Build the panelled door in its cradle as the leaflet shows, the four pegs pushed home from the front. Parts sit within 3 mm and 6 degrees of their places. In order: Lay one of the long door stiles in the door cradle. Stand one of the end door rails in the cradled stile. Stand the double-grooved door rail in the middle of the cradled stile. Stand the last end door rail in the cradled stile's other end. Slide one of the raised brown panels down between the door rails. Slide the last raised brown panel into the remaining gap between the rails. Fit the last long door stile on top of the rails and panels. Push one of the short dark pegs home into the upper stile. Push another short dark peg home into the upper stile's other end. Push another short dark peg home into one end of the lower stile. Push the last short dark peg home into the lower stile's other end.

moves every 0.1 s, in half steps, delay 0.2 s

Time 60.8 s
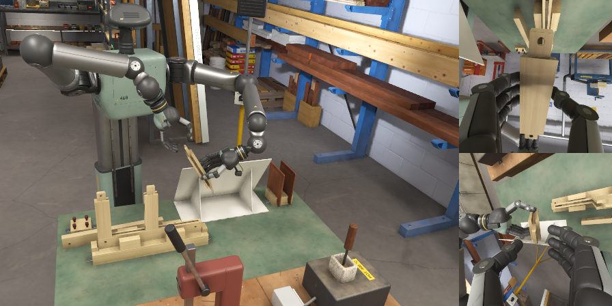C526 R466647563549587511415550482042t500469644i523529646m500529646r477529647e357569541 L487681567415549481522500402043t500531644i523470647m500470647r477470647e526615654

hold
R507512503498498498500
R513524506496496499500
R522538506496494499500
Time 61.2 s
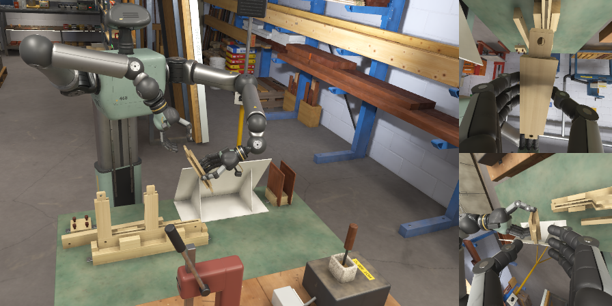C526 R466648562549587511415550482042t500469644i523529646m500529646r477529647e357569541 L487682567415549482521501402043t500531644i523470647m500470647r477470647e525615654

R525546503498494498500t500501500i500499500m500499500r500498500
R525546503t500504500i500495500m500495500r500495500
R521540504t500508500i500492500m500492500r500491500
R513528506t500510500i500490500m500490500r500489500
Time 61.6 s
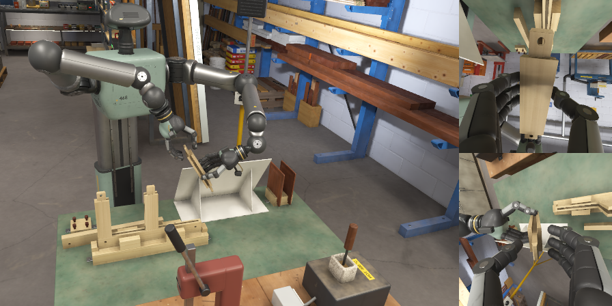C526 R471657563549586511417550477041t500470644i523528646m500528646r477528647e363572540 L487681567415549482522500402043t500531644i523470647m500470647r477470647e525615654

R507518507t500511500i500489500m500489500r500489500
R503506504t500510501i500495500m500495500r500495500
Rt500499500i500495500m500495500r500499499
Rt500507497i500496499m500496499r500495498
